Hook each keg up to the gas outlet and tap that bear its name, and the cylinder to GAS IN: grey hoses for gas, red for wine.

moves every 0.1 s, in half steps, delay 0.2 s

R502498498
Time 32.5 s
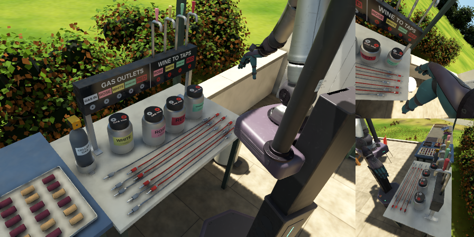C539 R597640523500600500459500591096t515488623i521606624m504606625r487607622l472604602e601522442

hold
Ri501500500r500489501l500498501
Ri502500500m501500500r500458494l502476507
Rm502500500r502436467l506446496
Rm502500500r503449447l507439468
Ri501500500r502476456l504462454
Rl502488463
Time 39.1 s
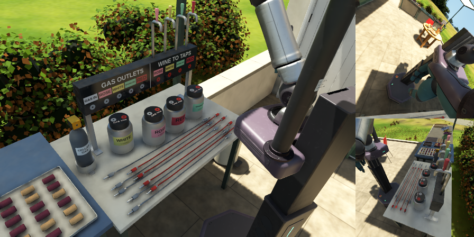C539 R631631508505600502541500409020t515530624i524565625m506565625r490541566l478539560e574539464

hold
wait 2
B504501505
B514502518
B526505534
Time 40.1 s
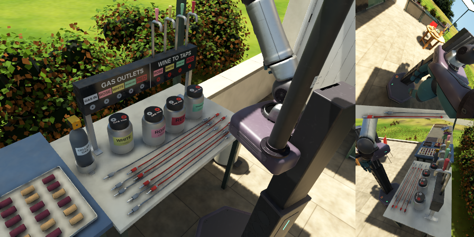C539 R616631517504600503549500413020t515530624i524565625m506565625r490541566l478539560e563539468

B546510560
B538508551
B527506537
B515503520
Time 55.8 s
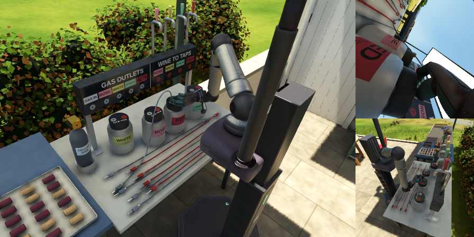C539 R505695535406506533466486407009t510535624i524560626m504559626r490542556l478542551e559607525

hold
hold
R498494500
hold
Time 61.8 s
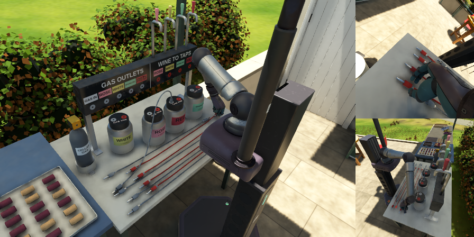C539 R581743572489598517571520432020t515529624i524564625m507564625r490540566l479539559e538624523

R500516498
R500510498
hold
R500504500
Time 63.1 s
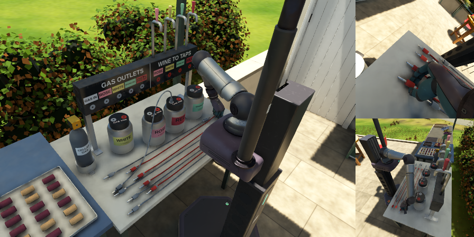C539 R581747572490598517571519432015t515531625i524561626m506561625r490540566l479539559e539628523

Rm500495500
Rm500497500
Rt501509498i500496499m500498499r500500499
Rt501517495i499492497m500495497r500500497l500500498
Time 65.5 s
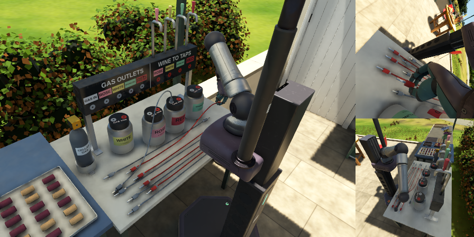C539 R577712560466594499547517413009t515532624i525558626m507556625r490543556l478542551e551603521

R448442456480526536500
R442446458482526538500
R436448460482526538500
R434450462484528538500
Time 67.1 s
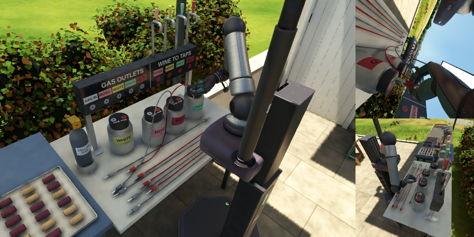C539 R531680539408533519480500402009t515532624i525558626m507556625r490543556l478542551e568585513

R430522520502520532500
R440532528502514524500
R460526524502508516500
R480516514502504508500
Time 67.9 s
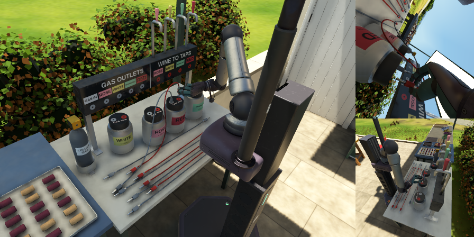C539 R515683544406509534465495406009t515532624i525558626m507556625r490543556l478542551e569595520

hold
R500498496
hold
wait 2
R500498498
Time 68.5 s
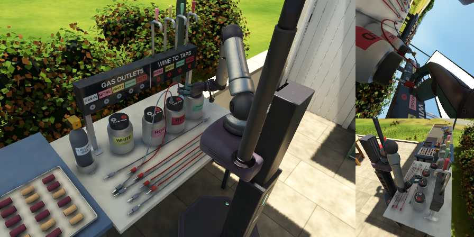C539 R515683543406509534465495406009t515532624i525558626m507556625r490543556l478542551e569595520

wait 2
R500502498496500500500
R500508500494500502500
R500512500494500502500
R500516498
R500516498
R500516498
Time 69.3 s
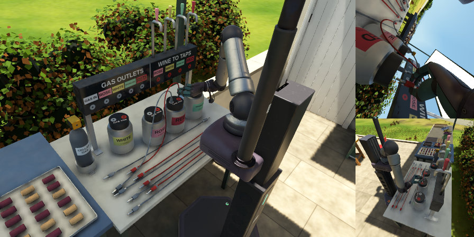C539 R515684544406510534466492406009t515532624i525558626m507556625r490543556l478542551e569596521

hold
hold
R502502498
hold
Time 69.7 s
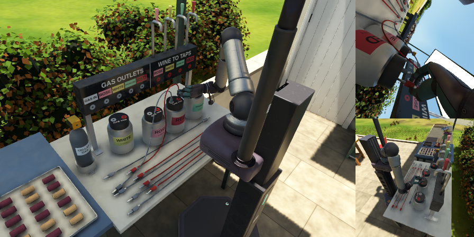C539 R515687544406510534466491407009t515532624i525558626m507556625r490543556l478542551e569599522

hold
hold
R500500498
R500504498
R502508496
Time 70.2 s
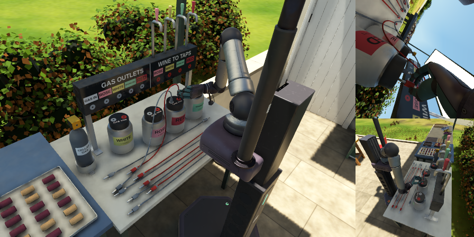C539 R515687544406510534466491407009t515532624i525558626m507556625r490543556l478542551e569599523

R502514496
R502518498
R502520498498500500500e492520508
R502526500
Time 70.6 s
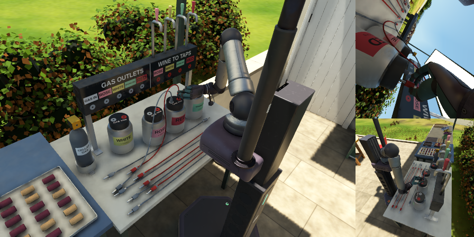C539 R515689543406510534466491407009t515532624i525558626m507556625r490543556l478542551e569600523

R502530500496500500500
R500528500496500500500
R500532502496502500500
R500532502496502498500
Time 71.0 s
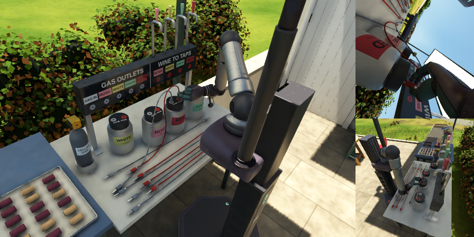C539 R515691543406509533466490407009t513532624i525558626m507556625r490543556l478542551e568604525

R500532502
hold
R500516500
hold
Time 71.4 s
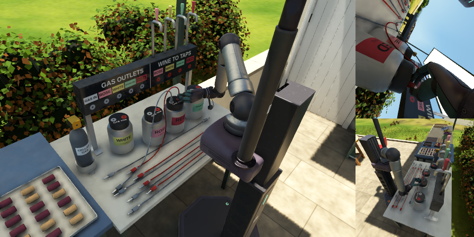C539 R515694543406509534466488407009t513533624i525558626m507556625r490543556l478542551e569606526

hold
R498500500
R498488498
R498486498
hold
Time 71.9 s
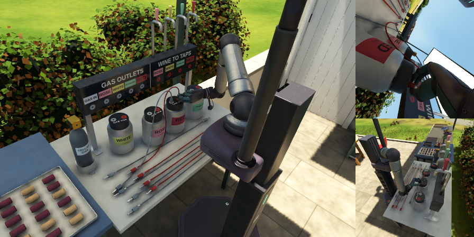C539 R516694543406509534465488407009t513533624i525558626m506556625r490543556l478542551e569607526

hold
hold
R498494498m498487494
R498496498t502521493i497491496m499492496r500499502l500499501
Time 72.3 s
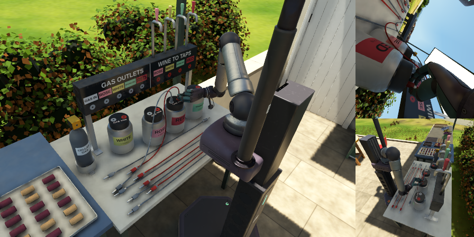C539 R515694543407511534465488407010t515532624i525558626m507556625r490543556l478542551e569605525

Rt500507498i498500499m499502499r500498506l500499503
Rt500497500i500507500m500509500l501497506
Rt500495500i500508500m500510500l501498507
Rt499495500i499507500m500508501r500500502
R500502498t499496500i499503500m500503500r500500502
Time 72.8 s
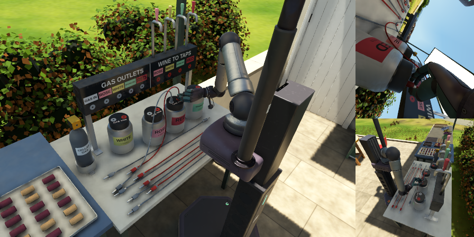C539 R515693544406510534465488407016t516531624i524562625m507561625r490541561l478539555e569604525

Rt499499500
R506500496t500498500i500501500m500502500r500500502
R514498494t500499500r500500502
R524494490r500500502
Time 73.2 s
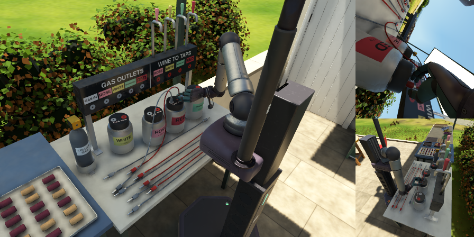C539 R515693543406510534465488407025t515527624i524566625m507566625r490540564l478539559e569605525

R536492486
R552486480500498496500
R568474472498496492500
R578472468498492482500
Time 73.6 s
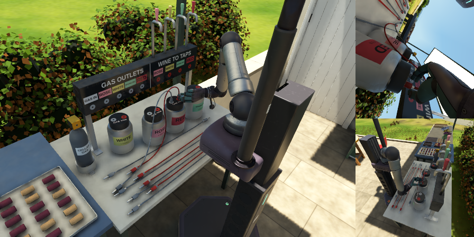C539 R519693542406510534465488407027t515526624i524568625m507568625r490540565l479539559e571603525

R578480466498484474500
R568496472498478466500e484462478
R556512480500474464500
R548524492500472462500
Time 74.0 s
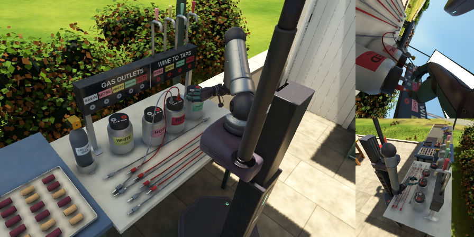C539 R530689538406518530468490406027t515526624i524568625m507568625r490540566l479539559e573597522

R546534502502472462500
R546540510504470460500
R546544518506470462500
R548546524506472462500
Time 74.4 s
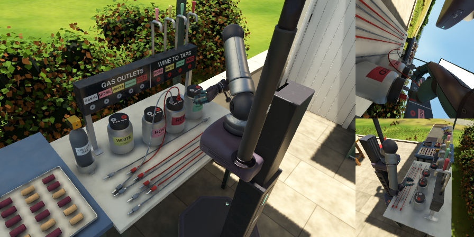C539 R539693535409537516481495402027t515526624i524568625m507568625r490540566l479539559e569594520

R550548528508472462500
R552550532510472462500
R554554534512472462500
R556556538512472464500
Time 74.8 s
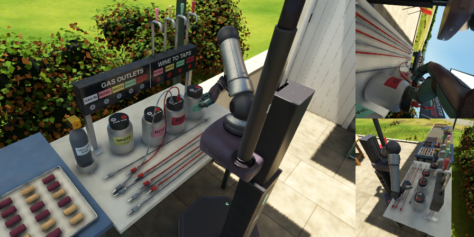C539 R548703539419558502499502400027t515526624i524568625m507568625r490540566l479539559e563599522

R556560540514472464500
R556566540516470466500
R554572542518470466500
R544580544518472466500
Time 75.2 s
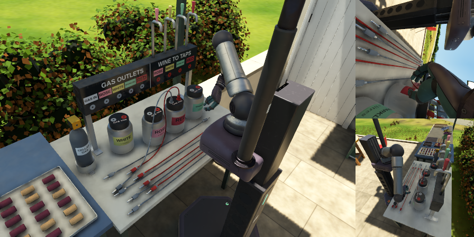C539 R557712544431572495514506401027t515526624i524568625m507568625r490540566l479539559e560604523

R528590546520474468500
R510594542518478474500
R490588536514484482500
R484568526508490488500
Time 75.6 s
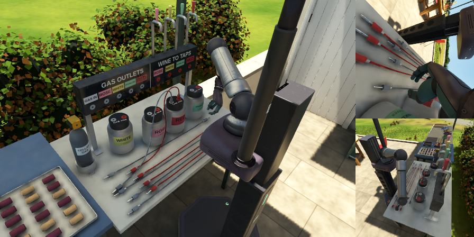C539 R565727553448585492534512407027t515526624i524568625m507568625r490540566l479539559e553617526

R486538514
hold
hold
R500500498502500500500
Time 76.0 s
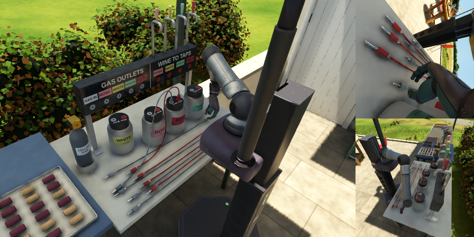C539 R563738557455589493540513409027t515526624i524568625m507568625r490540566l479539559e551624527

hold
hold
R494510502500504500500
R490520506500506500500
R492530506500506500500
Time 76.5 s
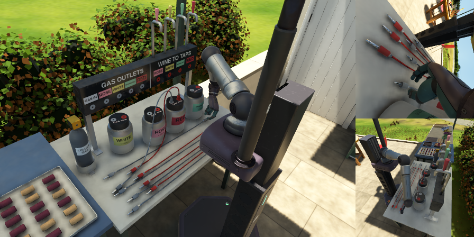C539 R563739557455589494540514410027t515526624i524568625m507568625r490540566l479539559e550624527

R496534504
R498530500
R500524498
R500516498
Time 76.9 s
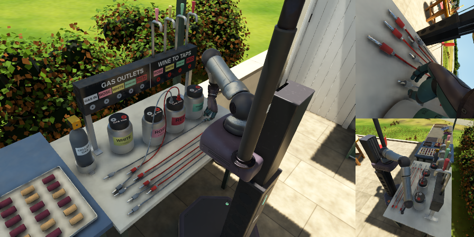C539 R562743558455589495538514408027t515526624i524568625m507568625r490540566l479539559e551628528

R500510498
hold
hold
Rt500505500i501496500m500495500
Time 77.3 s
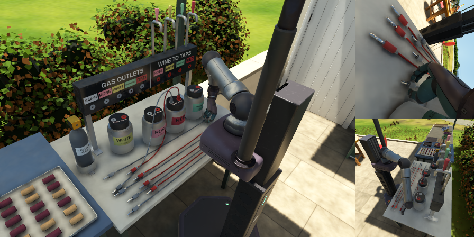C539 R562746558455589495538514408027t515526624i523567625m507568625r490540566l479539559e552630529

hold
R500504500m500495500
Rt500504500i500496500m500495500
Rt500503500m500495500
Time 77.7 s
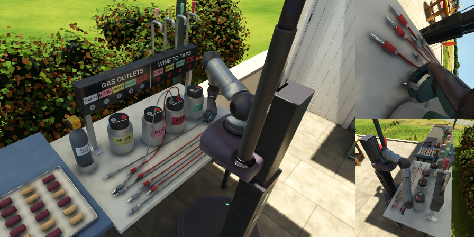C539 R562746558455589495537514408019t515530624i524564625m507564625r490540566l479539559e552630529

Rt500501500i500497501m500499500
Rt500499500i500497501
Ri500496501
Ri500494500
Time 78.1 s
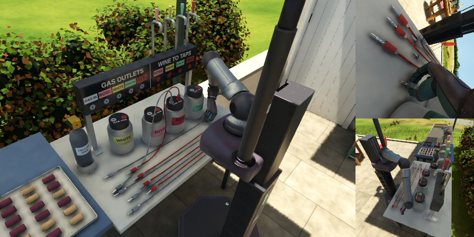C539 R562746558455589495538514408015t515531625i523560625m507562626r490540566l479539559e552631529

Rt501504499i500498499m499498499
R498504500t501510497i500497498m499496498r500500499l500500499
Rt502516496i499496498m499493498r500500497l501500497
Rt502516496i499494498m500494498
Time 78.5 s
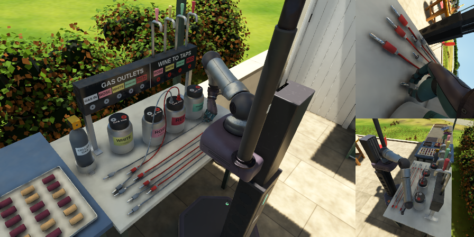C539 R562746558455589495537514408014t515530624i523557626m506561625r490540566l479539559e552631529

Rt502514496r500500497l501501497
Ri499493497m500493497r500500497l501501497
hold
Rr500501497l500500498
hold
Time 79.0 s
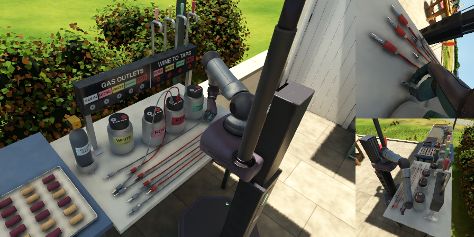C539 R562746558455589495538514408011t514533624i523558625m506560625r490540561l479540555e552631529

Rr500501497l500500498
R504500502
R512498506
R526496516500498500500r500501498l500501499
R544496526500496500500
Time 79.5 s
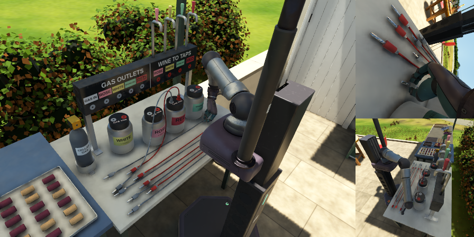C539 R562746559455589495538514408011t514533624i524558625m506560625r490541557l479540552e552631529

R560498538500492500500t502511497i499494498m500495498l500501499
R574498548500484500500t502508498i499495499m500497499r500501499l500501499
R580498552500476500500
R582498554502470500500t501508498i499494498
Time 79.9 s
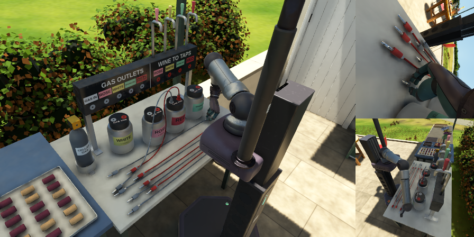C539 R568746562455589494539514409011t515533624i524558625m506559625r490542556l478541551e556633530

R572500548502468500500t501509498i499493498m500496499
R560500538502470500500
R540498526500478500500
R524498514t501511497i499493497m499496498
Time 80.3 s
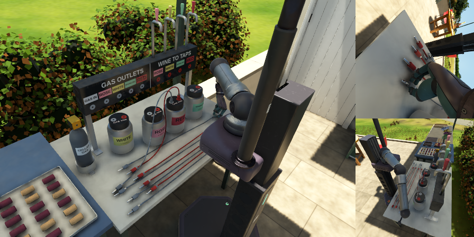C539 R581746571456589487553514416011t515533624i524558626m506558625r490543556l478542550e565641532

R508500504500494500500t501509497m499497498
Rt502511497
Rt502509498
Rt503510497i498494498
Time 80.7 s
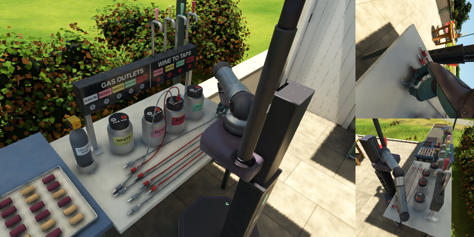C539 R586746574457589483561514422009t514533624i524557625m506558624r490543555l478542550e569646532

Rt502508498i499495499
Rt501503499i500498500m500499500
Rt500499500i501501500m500501500
Rt500497500i500503499m500504500
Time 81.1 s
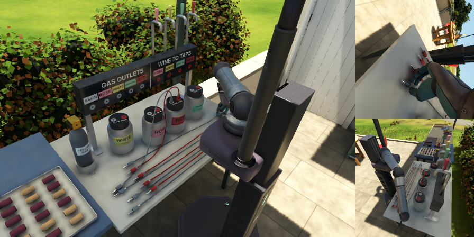C539 R586746574457589483561514422010t514533624i524557625m506558624r490543555l478542550e568646532

Rt500495500i500505499m500506500
Ri500504500m500504500
R500498498t500498500i500505500m500502500r500500501l500500501
Rt501500500m500501500r500498504l500499503
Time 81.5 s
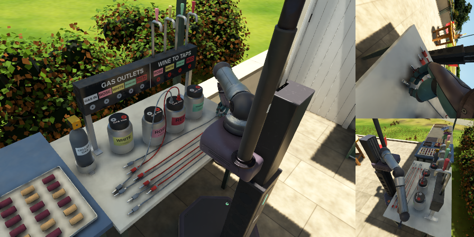C539 R586746574457589483561514422018t514529624i524561625m506562624r490543555l478542550e568646532

Rl501499504
Rm500501501l501498502
R500498498502500498500r500500501l500500501
R496496494510498490500
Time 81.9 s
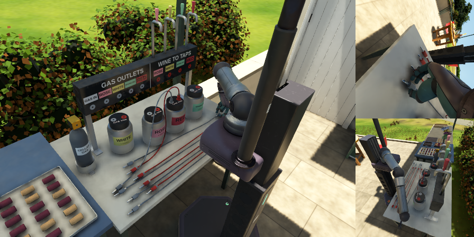C539 R586746574457589483561514422021t515528624i524565625m506564624r490541559l478541554e568646532

R490492490520494480500
R486492486528492472500i500500501
R486496484530492470500i500500501r500500502l501499502e392444472
R486498484530492468500m500501500l501498503e394460468
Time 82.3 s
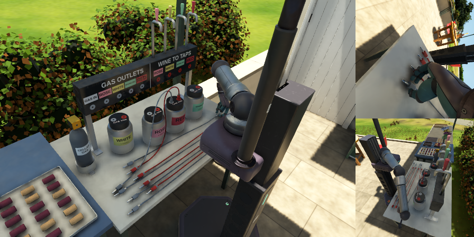C539 R586746574462591486562515423021t515528624i524565625m506564625r490541560l478541554e564642532

R486500484530492468500l501499504
R486500484532492468500r500500502l500500503
R486502486530492470500l500500502
R492500488522494478500r500500502
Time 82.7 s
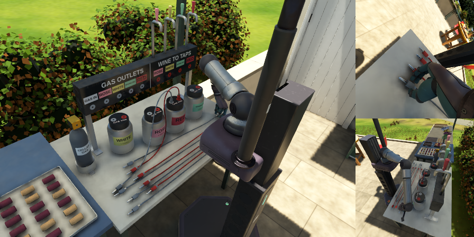C539 R584746573479598501569516429022t515528624i524565626m506565625r490541562l479539557e547634528

Rr500500502
hold
Rr500500502l500500501
Rr500499501
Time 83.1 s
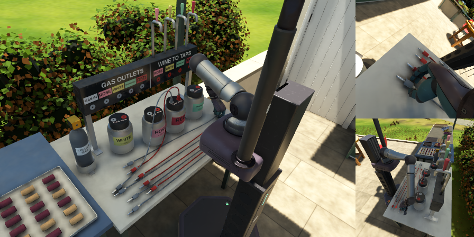C539 R583746571492599514573516434022t515528624i524565626m506565625r490541564l478539559e535632522

hold
R500500500500502500500
R498504502498508498500
R498506504496514496500
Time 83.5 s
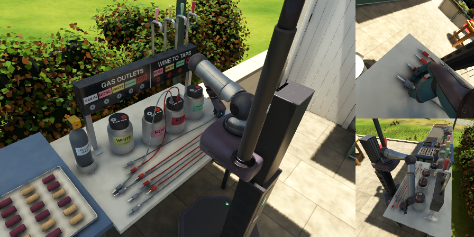C539 R583746571492599515574516434022t515528624i524565626m506565625r490540566l478539560e535632522

R498506502496512496500r500500501
Ri500501500
Rm501501500
hold
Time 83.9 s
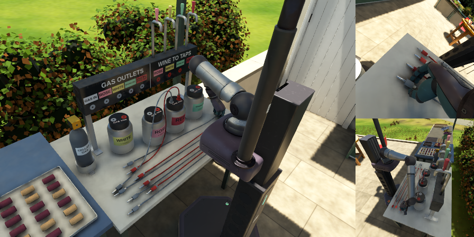C539 R583747572495599513570513430022t515528624i524564626m506565625r490540566l478539560e535634522

R500502498500500500500i499501500
Rt500501500i499499500m500500501
Rt500505500i500495500m500496501
hold
Rt500504500i500495500m500495500
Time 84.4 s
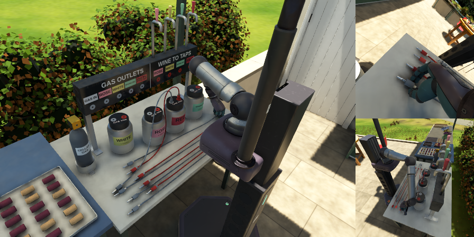C539 R583747572496599513569512429022t515528624i523565625m507565625r490540566l478539560e536635522

Rt500499500i500499500m500495500
Rm500495500
Rm500495500
Rm500497500
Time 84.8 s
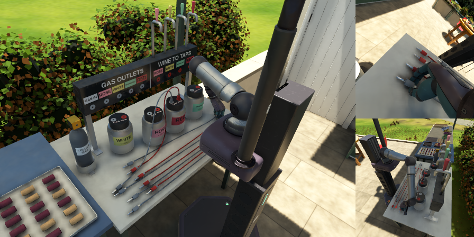C539 R583747572496599513569512429014t515531625i524561626m507559625r490540566l478539560e536635522

Rt501509498i499495499m499498499r500500499l501500499
Rt502517495i499492497m499496497r500500497l501500497
Rt502522493i498490497m499493496
Rt502520493r500500497l501500497
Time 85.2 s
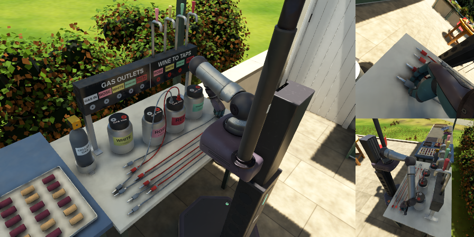C539 R583747572496599513569512429013t515530624i524560626m507556626r490540566l479539560e536635522

Ri498490497m500491496r500500497l501500497
R500502498
Ri498489496r500500497l500500498
Rt502520493r500500497l500500498
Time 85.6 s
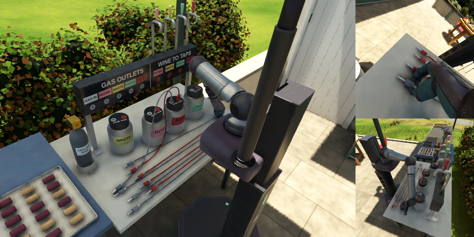C539 R583747572496599513569512429010t515533624i524560626m506556625r491540562l479539556e536635522

hold
R500496498t503523492i498487496m498489495r499501498l500501498
R500470498498504504500t503526490i498486495m498488494r499501498
R502438500494508506500
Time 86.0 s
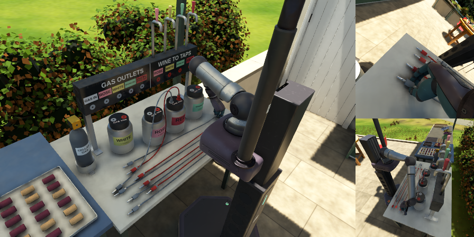C539 R583747572496599513569512429010t515533624i523560626m507556625r491540559l479539553e536635522

R506406502488516512500t503527489i498485494m500487493r500501499l500501499
R510394504484522520500
R512398506480528526500
R512412506480532528500r500501499l500501499
